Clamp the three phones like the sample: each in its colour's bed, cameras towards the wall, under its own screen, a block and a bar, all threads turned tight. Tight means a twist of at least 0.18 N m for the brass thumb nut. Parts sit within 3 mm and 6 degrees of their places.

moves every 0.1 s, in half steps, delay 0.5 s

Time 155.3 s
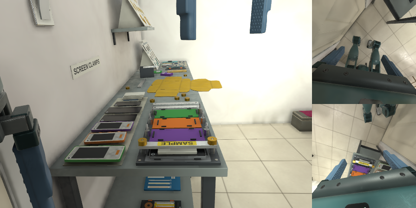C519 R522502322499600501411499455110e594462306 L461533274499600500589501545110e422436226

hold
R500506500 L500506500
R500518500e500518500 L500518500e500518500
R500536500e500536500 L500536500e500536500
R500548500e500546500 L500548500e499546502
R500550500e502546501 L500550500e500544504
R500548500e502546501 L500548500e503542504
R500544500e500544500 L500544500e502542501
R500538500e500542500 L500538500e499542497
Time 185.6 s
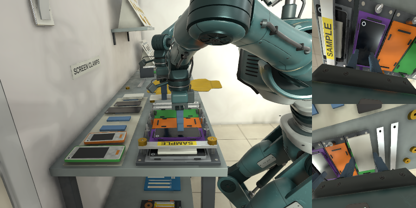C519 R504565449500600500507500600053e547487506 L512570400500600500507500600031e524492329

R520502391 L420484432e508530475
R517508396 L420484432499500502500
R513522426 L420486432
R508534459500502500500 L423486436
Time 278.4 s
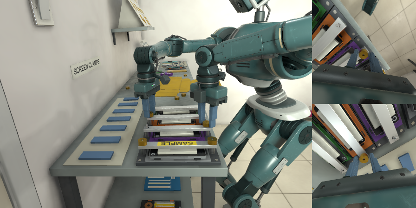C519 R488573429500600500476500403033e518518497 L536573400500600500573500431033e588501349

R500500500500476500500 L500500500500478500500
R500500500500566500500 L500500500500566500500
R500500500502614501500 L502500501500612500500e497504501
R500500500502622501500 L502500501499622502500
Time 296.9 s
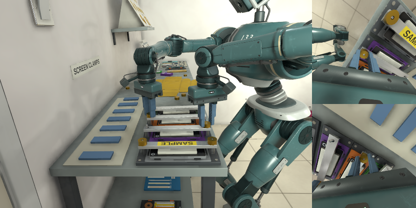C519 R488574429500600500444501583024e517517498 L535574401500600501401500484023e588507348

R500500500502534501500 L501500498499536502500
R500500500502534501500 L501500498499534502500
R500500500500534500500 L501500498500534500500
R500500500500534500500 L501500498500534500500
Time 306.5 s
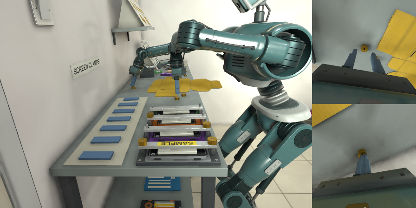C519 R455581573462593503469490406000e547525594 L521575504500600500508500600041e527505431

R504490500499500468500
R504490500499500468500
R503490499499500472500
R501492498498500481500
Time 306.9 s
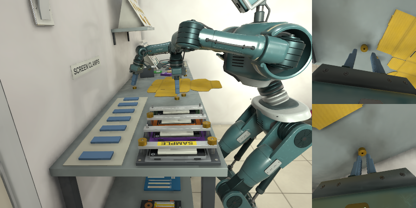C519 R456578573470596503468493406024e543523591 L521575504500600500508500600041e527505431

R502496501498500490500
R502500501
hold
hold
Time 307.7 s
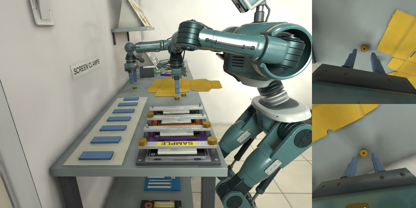C519 R457575573500600499467500406042e532521577 L521575504500600500508500600041e527505431

R503526499502502501500 L499528502
R501526498 L500526500
R500524500500500500500 L500524500499502502500
R500518500 L500518500
R500512500500500500472 L500514500500500500472
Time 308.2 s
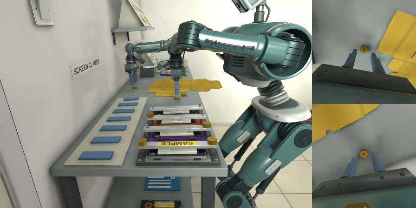C519 R458578573500600500467500406042e533523578 L520578504500600500508500600041e527507432

hold
hold
hold
hold
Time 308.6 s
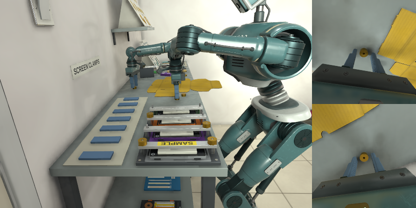C519 R458583573500600500466500406042e533525578 L520583504500600500509500600041e526509433

hold
hold
hold
hold
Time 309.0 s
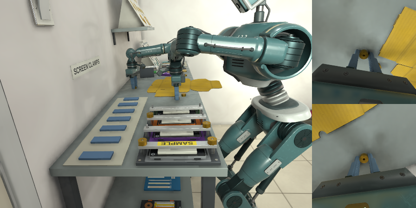C519 R458584573500600500466500406025e533525578 L520584504500600500508500600025e526510432

hold
R499496497 L500494500
R505478487 L500470500
R508460471 L501442498
R519466440 L503418490498496499500
R528484411e505484507 L506412480498484499500e512444477
R533496396 L507436465498446499500
R532498393 L510468454498408499500
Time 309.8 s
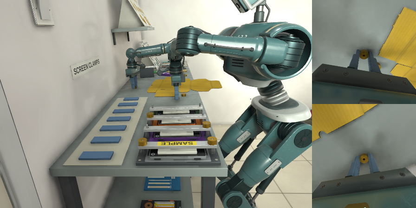C519 R458584573500600500466500406025e533525578 L520583504500600500508500600025e526510432

R532500393 L512490441499386497500
R532498395 L513498435501384498500e514462442
R531486399 L514500433498384499500e518460442
R529470409 L514500433498384499500e523460447
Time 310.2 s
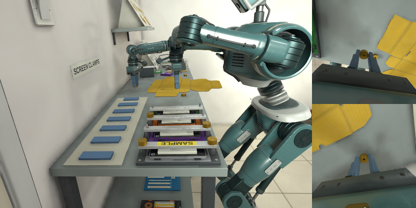C519 R463578556499600501466500406025e534521580 L521566501500600499491501600025e528499427

R518438439 L514500433498382499500e526462446
R507408468500498500500 L515498431499382497500e531460448
R509408464498488499500 L514498433499384497500
R514428442500476500500 L514500433498384499500
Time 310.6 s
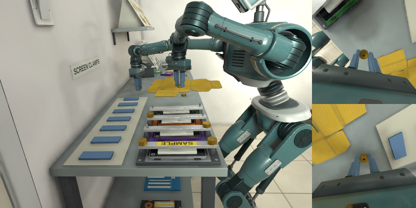C519 R470577533500600501466500406025e532520576 L524565487500600500420500561025e531491416

R519462415501466498500 L514500433498382499500
R524486400501460498500 L512500432498382499500e544462458
R527500395500456500500 L512500432499384497500e547460461
R526500392499456502500 L514500433499384497500e550462463
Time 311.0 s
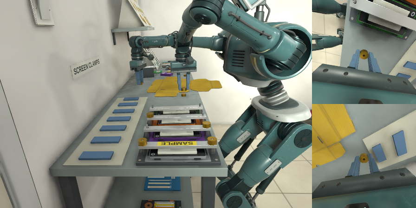C519 R473561523500600500469500405025e530513572 L527564473500600500402500480025e538483404

R524500391498456499500 L514498433498384499500e550468463
R526500392498456499500 L515498431498384499500e543492448
R525500394500458500500 L514498433499384497500e525530421
R526500392500458500500 L514500433499384497500e519558406
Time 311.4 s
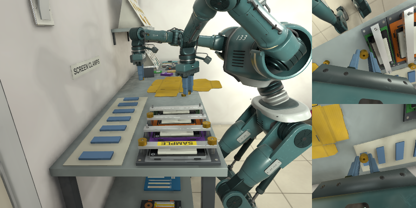C519 R477556506500600501492501400025e526511563 L529565461500600500442500419025e544477397

R525500389500456500500 L514502433498382499500e525566407
R524504396499458502500 L514502433498384499500e537554423
R523522406497462501500 L514502438498382499500e542548432
R520544422498468499500 L511504443498390499500
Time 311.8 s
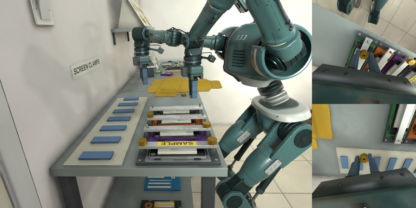C519 R482556483500600500525500403025e522510548 L532564447500600501522501402025e554471387

R510558454500480500500 L509514455499420497500
R504554484 L507520470499456497500e517526475
R500534500 L503516486498482499500
L502506496500494500500
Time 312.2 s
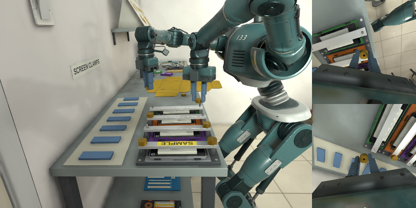C519 R488558458500600500556500417025e521511525 L536565431499600501593501462025e563486365

R500500500
hold
hold
hold
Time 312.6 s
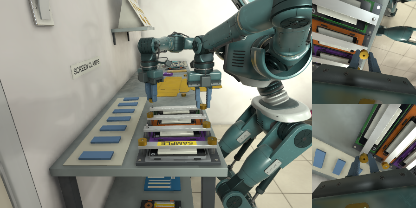C519 R490568452500600500563501422025e522516520 L537568424500600500600500501025e567491359

hold
R500502500 L498502499
R500506500 L497506501
R500508500 L497508501
R500508500 L499508502
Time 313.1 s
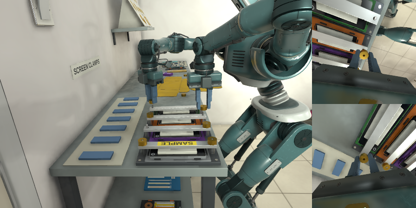C519 R490568452500600500563501422025e522516520 L538568424500600500600500502025e567491359

R500506500500508500500 L500508500499508502500
R500506500500522500500 L500508500499522502500e494518495
R500506500500532500500 L500506500500532500500e493528492
R500506500500534500500 L500506500500534500500
R500506500500528500500 L500504500500528500500
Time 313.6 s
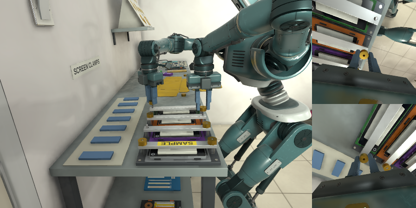C519 R489569452500600500563500422025e522517520 L537569424500600500600500501025e567491359

R500508500 L500506500
R500506500 L500506500
R500506500 L500506500500500500500
R500506500 L502506501
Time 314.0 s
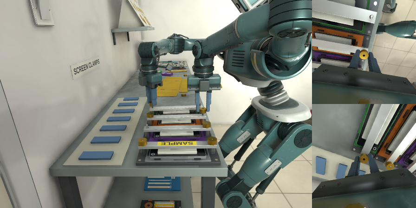C519 R489571452500600500546501411025e521518520 L537571424500600500598501482025e565495358

R500506500 L502508501
R500504500
R500500500 L500500500
hold
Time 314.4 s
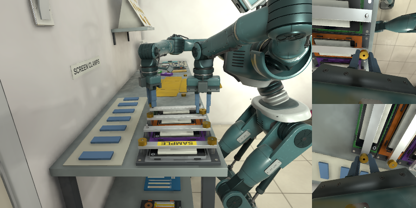C519 R489572452500600500541501409025e521518520 L537572424500600500597500476025e565496358

hold
hold
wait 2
R500500500500544500500 L500500500500546500500
R500502500500590500500 L500500500500594500500
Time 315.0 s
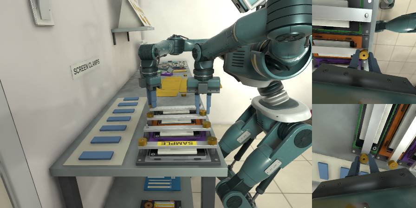C519 R489573452500600500541500409025e521519520 L537573424500600500597500476025e565496358

R500502500500610500500 L501502498502614501500e502510496
R500502500500610500500 L503502499501614503500
R500502500502612501500 L501502498501616503500
R500504500502612501500 L501502498502616501500e501508498
R498504499502610501500 L501502498500616500500
R498504499500612500500 L501502498500616500500
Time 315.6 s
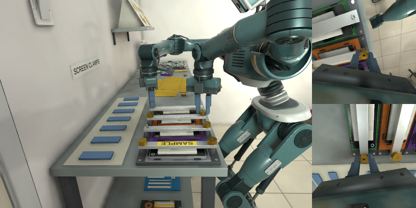C519 R489573452500600500501500400025e521518520 L537573424500600500578500438025e564498358

R499504497499610502500 L501502498502614501500
R499504497501610503500 L501502498502616501500e501506498
R498504499502612501500 L501502498502616501500
R498504499500612500500 L501502498500614500500
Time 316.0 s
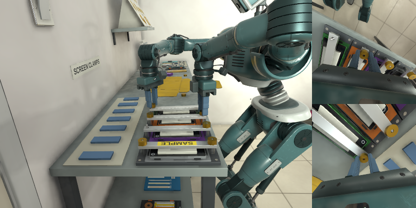C519 R490573452500600500422500438025e521518520 L537573424500600500495500400025e564499357

R498502499500612500500 L501502498499616502500e498508499
R498502499500610500500 L501502498499616502500
R500502500502610501500 L501502498500616500500e498506499
R500502500502610501500 L501502498500616500500
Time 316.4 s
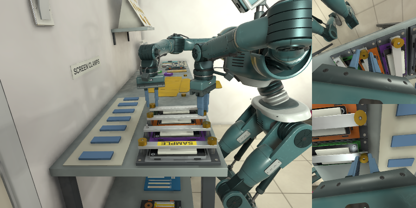C519 R490573452500600500400500502025e521517520 L537573424500600500430500429025e565501356

R500502500502612501500 L501502498500616500500e500500500
R500502500502612501500 L500502500500616500500
R500502500502612501500 L500502500500616500500
R500502500502612501500 L500502500502616501500
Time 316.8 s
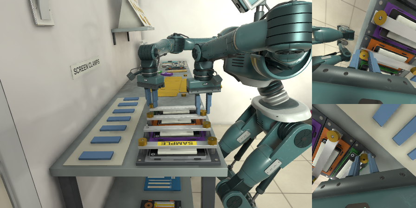C519 R489573452500600500441500580024e522516520 L537573424500600500401500515025e564503356

R500502500502612501500 L500502500501616503500e501504498
R500502500502610501500 L500502500501616503500
R500502500502612501500 L500502500500616500500
R500502500502612501500 L500502500500616500500e498504499
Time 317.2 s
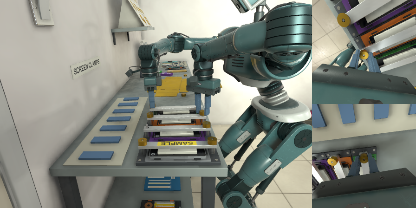C519 R489573452500600500507500600024e522516520 L537573424500600500437501577025e564503356

R500502500500612500500 L500502500502616501500
R498502499500604500500 L500502500502608501500
R498502499500566500500 L500502500500570500500e500498500
R498502499500526500500
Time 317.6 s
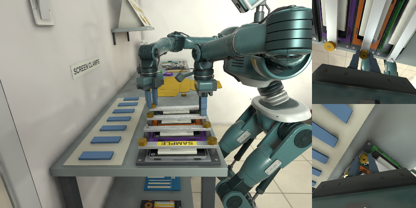C519 R490573452500600500583500556024e522514520 L537573424500600500525500597025e563506355

L500502500500504500500
hold
R500500500500500500500
hold
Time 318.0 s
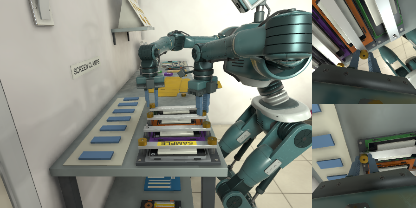C519 R490573452500600500600500494024e522513520 L537573424500600500581500559025e563507355

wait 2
R498500499500450500510 L500500500500450500510
R498502499500400500500 L501500498500402500508
R498500499500380500500 L501500498498380499500e502490501
R500498500500380500500 L500498500499378497500
R502498501498378499500 L499498502500378500500
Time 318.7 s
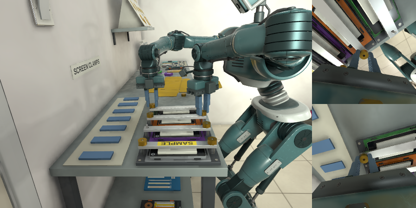C519 R490573452500600500599500489024e522513520 L537573424500600500584500555025e563506355

R500500500498378499500 L500498500500378500500e502494501
R500500500500378500500 L501500498501380498500
R500500500500378500500 L500498500501378498500e504488502
R501502498500378500500 L500500500499378497500
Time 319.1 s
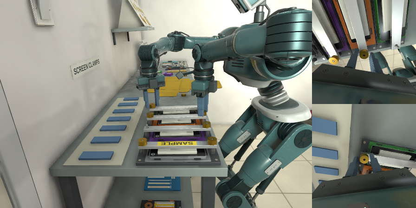C519 R489573452500600500585500553034e522515520 L537573424500600499531501595033e564505356

R500502500500380500500 L500500500498380499500
R500500500500378500500 L500500500498380499500
R500500500498378499500 L500500500500378500500e502492501
R500500500498378499500 L500500500500378500500
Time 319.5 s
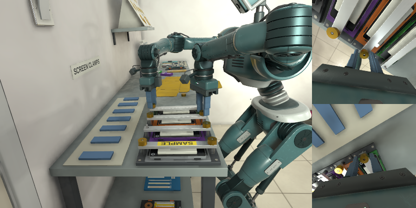C519 R489573452500600500512500599034e522516520 L537573424500600500446500584033e564503356

R500500500498378499500 L500500500500378500500e504490502
R500500500500378500500 L500500500501380498500
R500500500500380500500 L500500500501378498500e503490504
R500500500500378500500 L500500500499378497500
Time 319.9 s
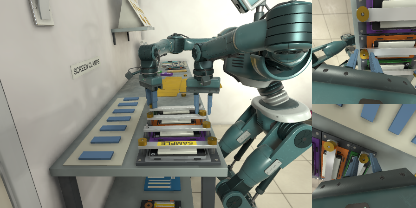C519 R489573452500600500431500573034e522517520 L537573424501600500401501512033e564502356

R500500500500378500500 L500500500499378497500
R500500500500378500500 L500500500498378499500e501488503
R500500500501378498500 L500500500500378500500
R500500500499378497500 L500500500500380500500
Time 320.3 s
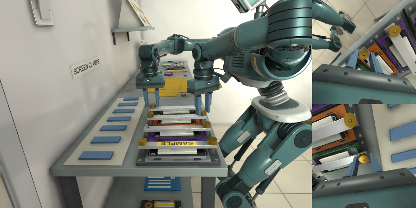C519 R489573452500600500400500493034e521518520 L537573424500600501427500431033e565500356

R500500500498378499500 L500500500499378497500
R500500500500380500500 L500500500499378497500e496506500
R500500500500378500500 L500500500498378499500
R498500499500378500500 L500500500500378500500
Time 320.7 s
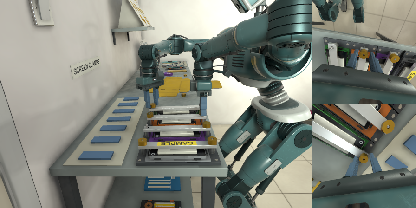C519 R490573452499600500443500418034e521519520 L537573424500600500508500400033e565498357

R500500500498394499480 L500500500500394500481e501492503
R500500500500476500500 L500500500500476500500
R500500500500566500500 L500500500500566500500
R500500500502612501500 L502500501500614500500e499508497
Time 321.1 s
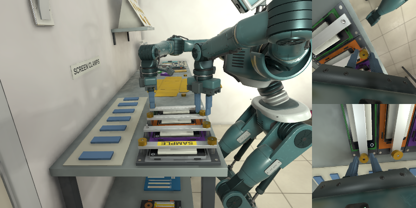C519 R489573452500600500516500401034e521519520 L537573424500600500575500434033e565499357

R500500500502622501500 L502500501500622500500
R500500500500622500500 L502500501502622501500
R500500500500622500500 L502500501502622501500e502508496
R500500500502622501500 L502500501502622501500
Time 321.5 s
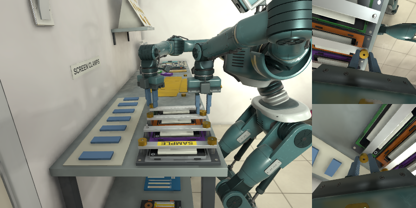C519 R489573452500600500564500423024e521519520 L537573424499600500598501481025e565499357

R500500500502622501500 L502500501500622500500
R500500500502624501500 L503500499500624500500e499508497
R500500500502624501500 L503500499502624501500
R498500499502622501500 L503500499502622501500e501506498
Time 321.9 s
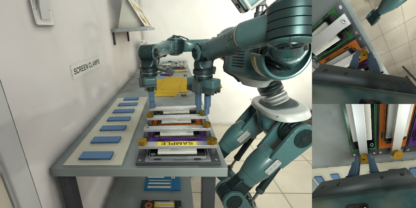C519 R489573452500600500481500402024e521519520 L537573424500600500548500412024e564501356

R498500499502622501500 L503500499502622501500
R498500499502622501500 L503500499500622500500e500500500
R498500499501622503500 L501500498500622500500
R498500499501622503500 L501500498499622502500
